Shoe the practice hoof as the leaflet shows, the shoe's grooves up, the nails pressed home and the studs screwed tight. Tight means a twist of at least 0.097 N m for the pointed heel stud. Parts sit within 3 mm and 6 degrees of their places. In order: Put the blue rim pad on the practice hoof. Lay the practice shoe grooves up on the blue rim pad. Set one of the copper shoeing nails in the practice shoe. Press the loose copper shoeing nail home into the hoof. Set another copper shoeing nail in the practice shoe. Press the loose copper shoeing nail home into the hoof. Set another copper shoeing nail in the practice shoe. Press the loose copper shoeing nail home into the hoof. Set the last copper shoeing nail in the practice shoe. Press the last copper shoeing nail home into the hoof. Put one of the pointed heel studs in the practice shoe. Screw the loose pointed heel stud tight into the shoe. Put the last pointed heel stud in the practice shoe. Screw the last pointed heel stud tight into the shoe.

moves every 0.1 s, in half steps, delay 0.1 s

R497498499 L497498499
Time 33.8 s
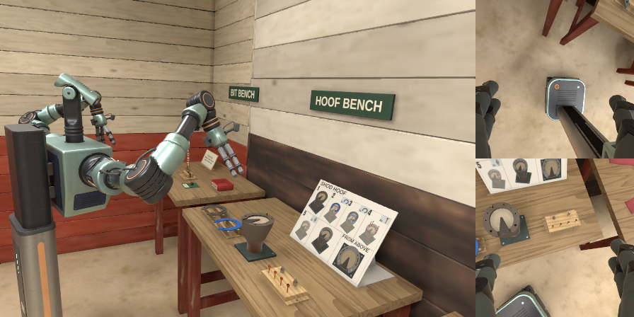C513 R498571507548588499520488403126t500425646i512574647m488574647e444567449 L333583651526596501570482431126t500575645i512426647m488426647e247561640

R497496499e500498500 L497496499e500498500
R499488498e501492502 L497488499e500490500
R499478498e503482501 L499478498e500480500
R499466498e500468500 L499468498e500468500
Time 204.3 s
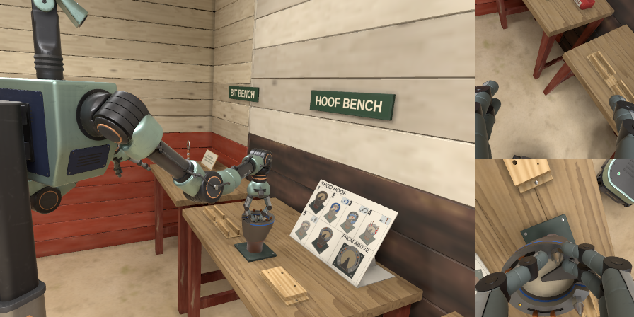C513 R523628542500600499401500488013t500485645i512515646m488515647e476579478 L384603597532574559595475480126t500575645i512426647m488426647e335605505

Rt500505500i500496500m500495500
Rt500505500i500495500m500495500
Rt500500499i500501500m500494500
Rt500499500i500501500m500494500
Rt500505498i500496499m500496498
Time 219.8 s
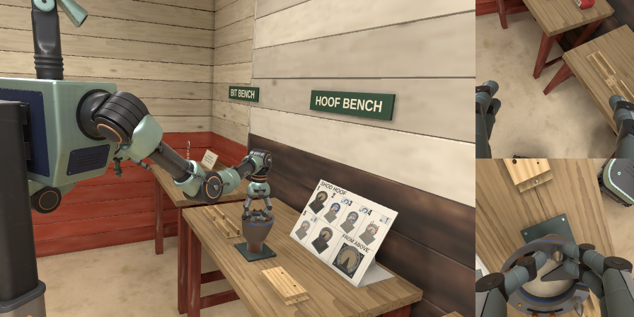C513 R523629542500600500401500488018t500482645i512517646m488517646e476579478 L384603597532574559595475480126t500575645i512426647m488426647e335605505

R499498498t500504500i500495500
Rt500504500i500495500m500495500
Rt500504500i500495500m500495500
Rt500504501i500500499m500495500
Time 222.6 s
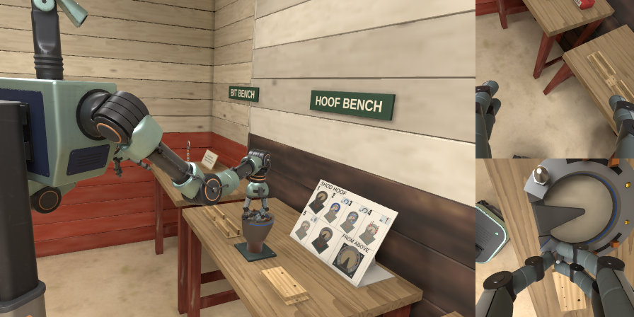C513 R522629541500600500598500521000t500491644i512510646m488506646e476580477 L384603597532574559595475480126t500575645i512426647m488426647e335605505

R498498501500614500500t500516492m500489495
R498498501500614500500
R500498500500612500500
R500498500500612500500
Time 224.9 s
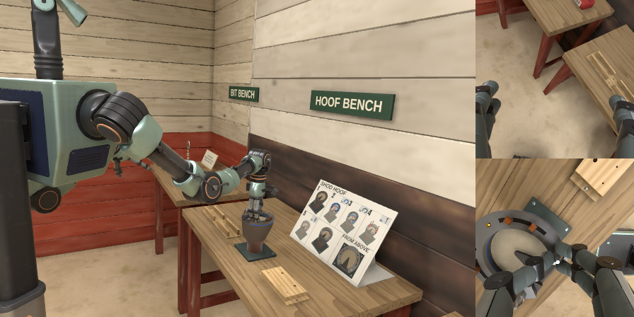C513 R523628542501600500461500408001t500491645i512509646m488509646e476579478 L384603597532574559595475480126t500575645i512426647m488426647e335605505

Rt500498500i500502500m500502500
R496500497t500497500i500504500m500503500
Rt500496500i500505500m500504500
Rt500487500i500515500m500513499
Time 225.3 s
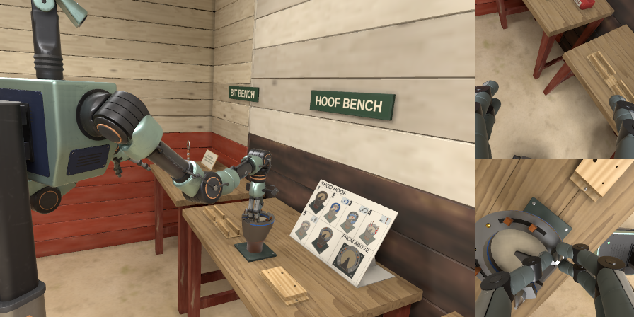C513 R523629542501600500460500408006t500488645i512510646m488512647e476579478 L384603597532574559595475480126t500575645i512426647m488426647e335605505

R497498499t500484500i500518500m500515499
Rt500490500i500513500m500510500
R499496498500500500500t500497501i500504501m500504501
R499492498i500499501m500500501
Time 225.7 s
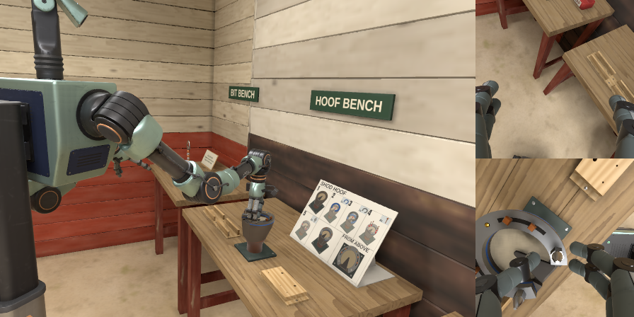C513 R522629542500600500460500408034t500474645i512526646m488525646e476579478 L384603597532574559595475480126t500575645i512426647m488426647e335605505

R499472498
R499448498504498498500i500498500m500499500
R495436496510488490500
R490440490519476480500
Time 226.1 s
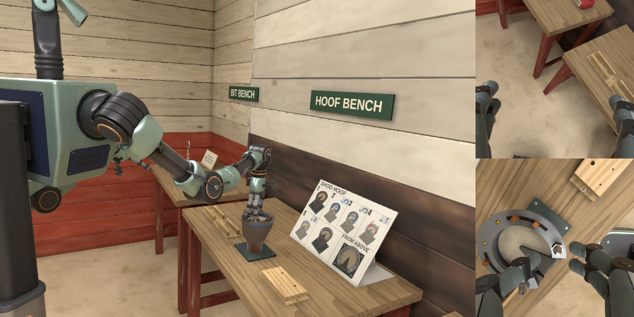C513 R523621542503600503463504407032t500475646i512525647m488524647e476580476 L384603597532574559595475480126t500575645i512426647m488426647e335605505

R483442482526466472500
R480448477527462467500
R478454473527462462500
R476460472526462461500
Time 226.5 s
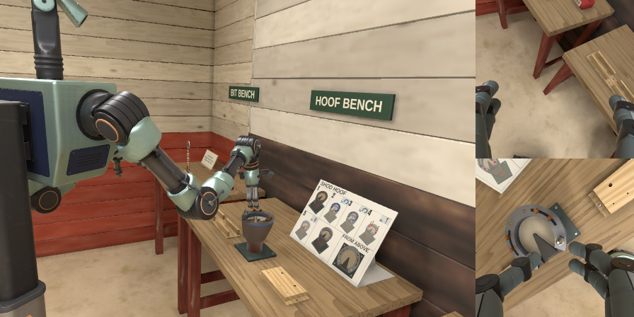C513 R520611539519596521487524404032t500475646i512524647m488524647e474588466 L384603597532574559595475480126t500575645i512426647m488426647e335605505

R474462469524464460500
R471462468521466459500
R470460466519470460500
R470462466517476464500
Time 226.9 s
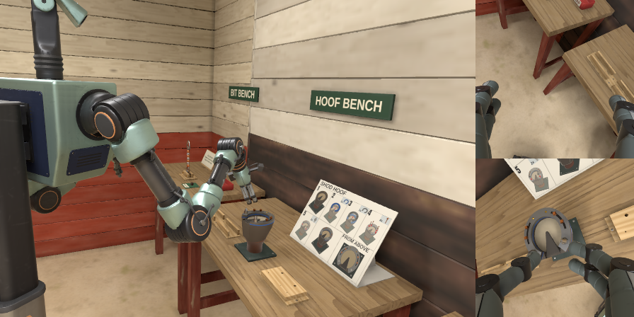C513 R515602533539580546524539411032t500475646i512524647m488524647e470596442 L384603597532574559595475480126t500575645i512426647m488426647e335605505

R481474478509486479500
hold
hold
R498500501500500500500
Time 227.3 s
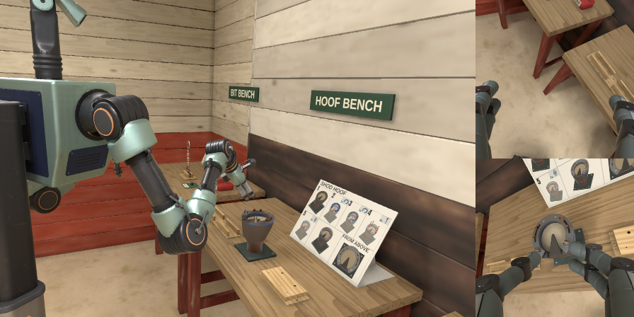C513 R512599530543574551533540414032t500475646i512524647m488524647e470597435 L384603597532574559595475480126t500575645i512426647m488426647e335605505

hold
hold
hold
hold
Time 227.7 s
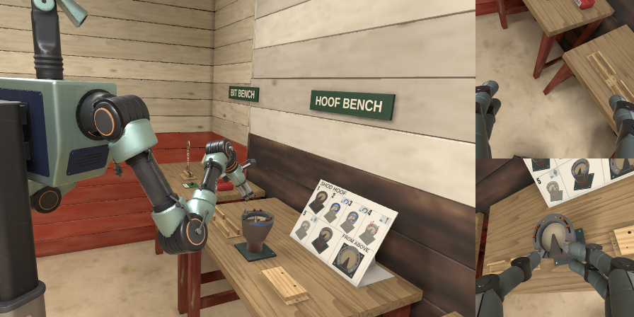C513 R512599530543574551533540415032t500475646i512524647m488524647e470597435 L384603597532574559595475480126t500575645i512426647m488426647e335605505

hold
hold
hold
hold
hold
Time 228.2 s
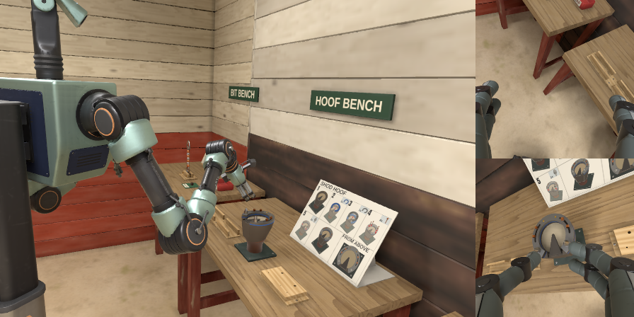C513 R512599530543574551533540414032t500475646i512524647m488524647e470597435 L384603597532574559595475480126t500575645i512426647m488426647e335605505

hold
hold
hold
hold
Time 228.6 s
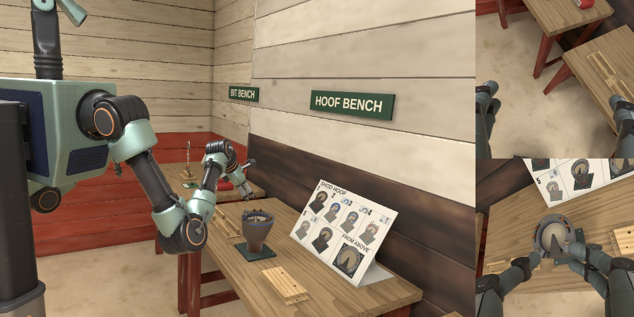C513 R512599530543574551533540414032t500475646i512524647m488524647e470597435 L384603597532574559595475480126t500575645i512426647m488426647e335605505

hold
hold
hold
hold
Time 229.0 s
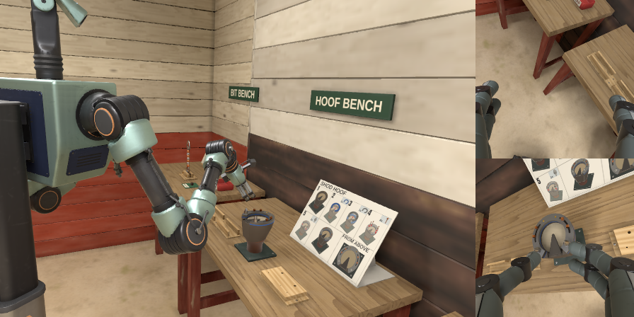C513 R512599530543574551533540414032t500475646i512524647m488524647e470597435 L384603597532574559595475480126t500575645i512426647m488426647e335605505

done
